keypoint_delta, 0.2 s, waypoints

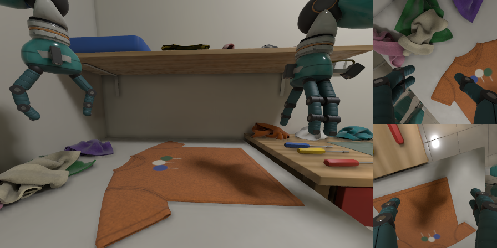R 265 41 290, -8 100 -2, -28 -4 -96, 126, tips 0 -75 146, 12 74 147, -12 74 147. L -296 14 299, -5 100 6, 64 -2 77, 73, tips 0 46 145, 12 -45 147, -12 -45 146. Base. Head 0 9. Camera 974, 0 15 99, 100 0 0

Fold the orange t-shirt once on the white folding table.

R480499506494496506528504498 L500499500497500497503500503t500500500i500500500m500500500
